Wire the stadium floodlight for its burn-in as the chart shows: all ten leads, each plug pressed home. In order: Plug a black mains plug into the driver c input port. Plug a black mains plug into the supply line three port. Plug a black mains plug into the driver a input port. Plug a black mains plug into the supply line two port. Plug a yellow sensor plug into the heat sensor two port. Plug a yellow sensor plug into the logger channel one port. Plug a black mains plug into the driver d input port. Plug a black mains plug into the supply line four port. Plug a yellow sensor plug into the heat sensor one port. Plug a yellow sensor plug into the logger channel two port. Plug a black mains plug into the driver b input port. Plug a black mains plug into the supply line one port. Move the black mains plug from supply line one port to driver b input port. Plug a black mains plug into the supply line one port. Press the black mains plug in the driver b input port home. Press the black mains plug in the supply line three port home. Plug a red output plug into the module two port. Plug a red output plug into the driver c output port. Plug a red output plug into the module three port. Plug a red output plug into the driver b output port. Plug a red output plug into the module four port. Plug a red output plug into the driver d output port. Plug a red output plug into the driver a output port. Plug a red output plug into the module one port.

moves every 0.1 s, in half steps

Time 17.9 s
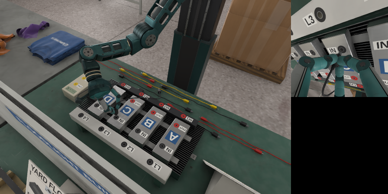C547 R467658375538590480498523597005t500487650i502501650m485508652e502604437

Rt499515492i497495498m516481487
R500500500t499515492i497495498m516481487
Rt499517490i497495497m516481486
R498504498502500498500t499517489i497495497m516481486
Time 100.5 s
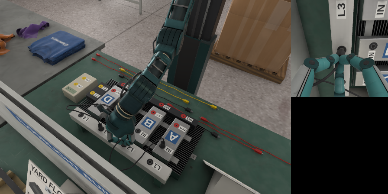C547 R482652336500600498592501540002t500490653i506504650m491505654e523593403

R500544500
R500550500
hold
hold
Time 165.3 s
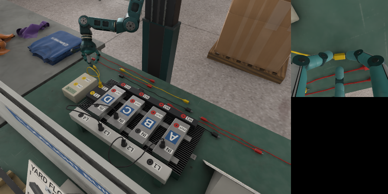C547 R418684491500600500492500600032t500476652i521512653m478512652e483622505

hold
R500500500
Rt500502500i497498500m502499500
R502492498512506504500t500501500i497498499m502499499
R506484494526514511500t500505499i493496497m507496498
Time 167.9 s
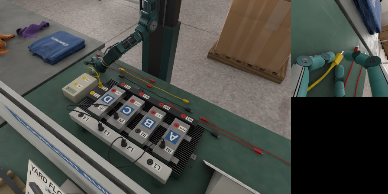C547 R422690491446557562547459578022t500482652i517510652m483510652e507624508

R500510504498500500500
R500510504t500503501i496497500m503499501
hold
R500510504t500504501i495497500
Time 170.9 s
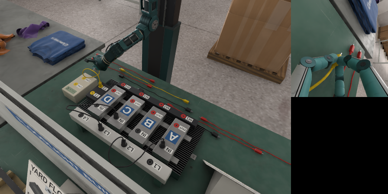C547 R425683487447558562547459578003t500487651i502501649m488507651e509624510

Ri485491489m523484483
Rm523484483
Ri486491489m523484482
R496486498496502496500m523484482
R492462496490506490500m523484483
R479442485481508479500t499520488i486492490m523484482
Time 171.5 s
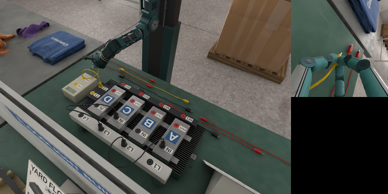C547 R424679487451563560547461579003t500487651i502501649m488507651e509624510

R463438469471508469500t499522486i485491488m525483480
R444440446462502458500t499524484i481489485m528481477
R431446423454494452500t499527482i479487482m530479473
R428450409448488452500t499528481i477487480m532478471
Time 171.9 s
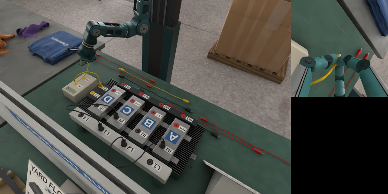C547 R413668473474589538536472589002t500488651i501501649m488507650e495624500

R434454401446484452500t499527481i478487481m532478471
R446458404446482454500t499527481m532478471
R456466406446482454500t499527481m531478471
R469482417450482456500t499527481m531478471
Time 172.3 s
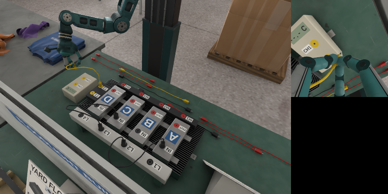C547 R404660453504600501518498598002t500488651i501501649m488507650e469617491

R483498427456486460500t499527481i479488482m531478471
R496514442461490466500t499527481m532478471
R506526454469494473500t499527481i479488483m532478471
R511534470477498481500t499528481m532478470
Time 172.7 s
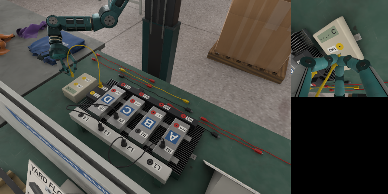C547 R403662442525595480513518598002t500488651i501501649m488507650e454608489

R513538484486500489500t499528481i480488483m532477470
R508530494t499526482i482490486m530478473
R504516496t499521487i490494493m524481480
Rt499520487i490495494m524481480
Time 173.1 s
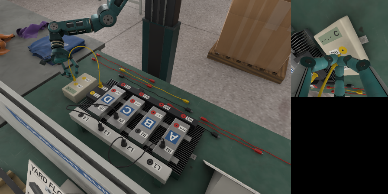C547 R405668439529592474514523596002t500488651i501501649m488507650e453607489

Rt499521487m524481480
Rt499521487m524481480
Rt499521487m524481480
Rt499521487m524481480
R500502500t499521487i490495494m524481480
R500508502t499521486i491495494m524481479
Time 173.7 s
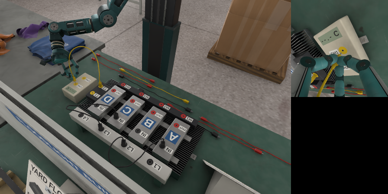C547 R405668439529592474514523596002t500487651i502501650m488507650e453607489

R498512502502500502500t499521486m524480479
R498512500t499521486m524480479
R500510498t499521487m524480479
R502510500t499522487i491495495m524480479
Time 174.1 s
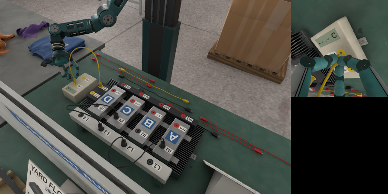C547 R405671439529592475514522597002t500487651i502501650m488507650e453607489

R502510500t499522487m524480479
R500506500t499522487m524480479
Rt499524484i489494493m527479476
Rt499527482i486492490m530477472
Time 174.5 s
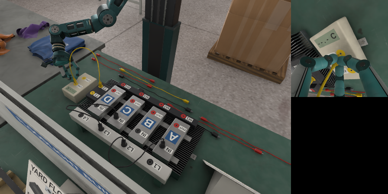C547 R405671439528592475514522597002t500487651i502501650m488507650e452607489

Rt499529479i483490487m532476468
R500504500t499529479i482490486m533476467
R502508500502500502500t499529479i483490487m533476467
R502510498504500502500t499529479m532476467
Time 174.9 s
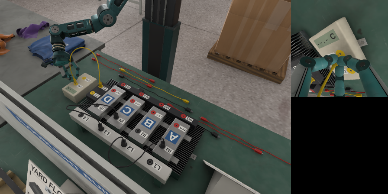C547 R405672439528593475514522597002t500488650i501501650m488507650e452607489

R502512498504500502500t499528480m532476468
R502512498t499528480i484491488m532476468
Rt498528480m532476468
Rt498528480m531476469
Rt498528480i484492489m532476468
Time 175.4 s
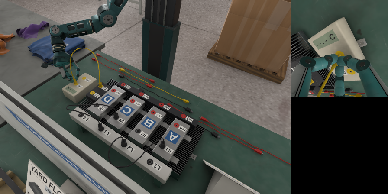C547 R405672439527593476514521597002t500488650i501501650m488507650e453607489

R500508500502500500500t498528480m532476468
Rt498528480m532476468
Rt498528480i485492490m532476468
R502508500t498528480i485492490m531476468
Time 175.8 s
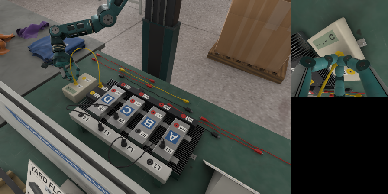C547 R404672439527593477513520597002t500488650i501501650m488507650e452607488

R502512498t498528480i486492490m531476468
R504516498t498528480m532476468
R504518498t498528479m531476468
R504518498t498528480i486493491m531476468
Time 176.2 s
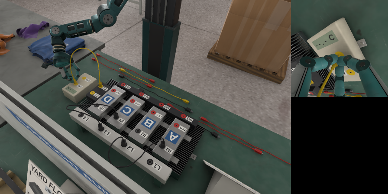C547 R404673439527593476514521597002t500488650i501501649m488507650e452607488

Rt498528480i487493491m531475468
Rt498528480m531475468
Rt498528480i487493492m531475468
Rt498528480i487493492m531475468
R504518498t498530479i486493491m533475466
R504520498t498530478i485492490m533475465
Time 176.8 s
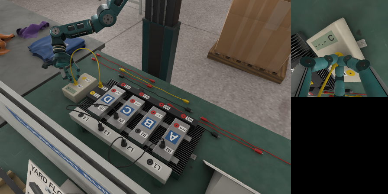C547 R405674439527593477514520597002t500488650i501501650m488507650e452607488

Rt498530478i485492490m533474465
R504516498t498530478i485493491m533474465
Rt498530478i485493491m533474465
Rt498530478i486493491m533474465
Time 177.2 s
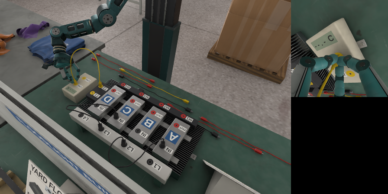C547 R405674439527593476514521597002t500488650i501501650m488507650e452606488

Rt498530478i486493491m533474465
Rt498530478i486493491m533474465
Rt498530478i486493491m533474465
R504514498t498530477i486493490m533474464
R502506500t498530477i486493490m533474464
R500498500t498530477m533474464
R500496500t498530478i486493491m533474464
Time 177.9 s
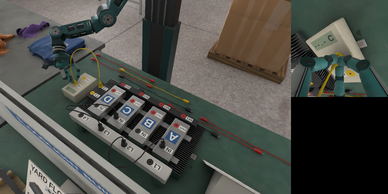C547 R405674439527593477513520597002t500488650i501501650m488507650e452607488

R500494500t498530478i486493491m533474465
Rt498524484i491496495m527476473
Rt498524484i491496495m527477474
Rt498527481i488494493m531475468
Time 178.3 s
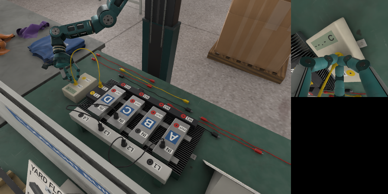C547 R405674439527594477513520597002t500488650i502501650m488507650e453607488

Rt498531477i484492489m535473461
R500498500t498531476i484492488m535473460
R500506500t498530478i484492489m533474465
R502512500t499521487i489495493m525483480
R502508500t500505498i498499499m506495497
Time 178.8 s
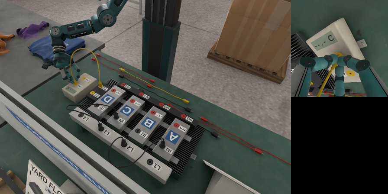C547 R405674439527593477514520597002t500488650i501501650m488507650e452607488

R502506500t500499500i501500500m499500500
Rt500499500i502501501
R502506500t500499499i502501500m499500499
Rt500498499i503502500m499501499
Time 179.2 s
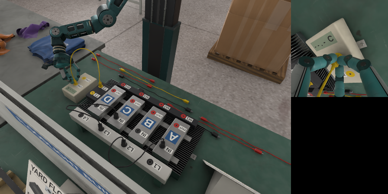C547 R404674439527593477514520597007t500485651i503502650m485508651e452607488

Rt500494500i508505500m496502500
Rt500492502i513508502m494503502
Ri512507502
Rt500498501m498501501
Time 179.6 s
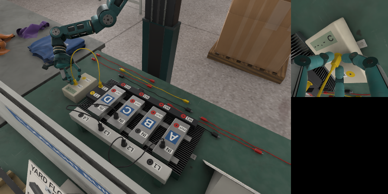C547 R405675439527593477514520597023t500478652i514508651m481511652e452607488

Rt500501501i504502501m501499501
Ri502501501
hold
hold
R502494500
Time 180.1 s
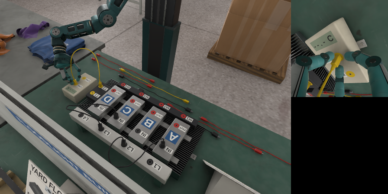C547 R405675439527594477513520597025t500479653i518510653m482511653e452607488

R502486500
R500478500
R500472500
R502466500502500502500
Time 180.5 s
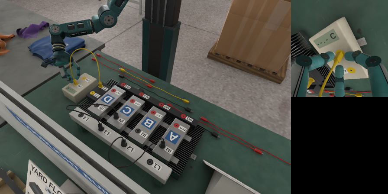C547 R405670439527594477513520597025t500479653i518510653m482511653e454608489

R502460500504500504500t500498500i502501500m498501500
R502454498506500506500t500492500i507504500m493504500
R500450498508500508500t500487500i512507500m489507500
R502446498510500510500t500484500i515509500m485508500
